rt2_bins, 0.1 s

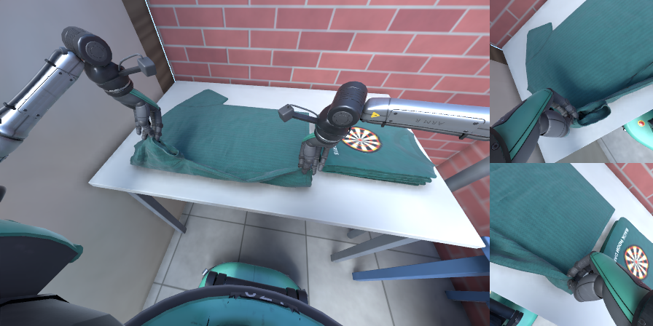R 428 -98 879, -45 1 -90, 90 0 -45, 0, tips 14 49 120, 21 58 126, 2 57 125, -13 51 122, -28 53 109. L 428 344 949, -50 -2 -87, -87 -1 50, 0, tips 13 -55 118, 23 -55 125, 4 -61 127, -12 -50 122, -28 -51 109. Base. Head 10 45. Camera 139 14 1272, 59 12 -80, 17 -98 -2

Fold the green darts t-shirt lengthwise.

0 132 128 128 128 130 128 255 128 128 128 128 128 128 128 128 128 128 128 128 128 128 128 138 128 127 128 130 127 255 128 128 128 128 128 128 128 128 128 128 128 128 128 128 128 128 128 128 128 128
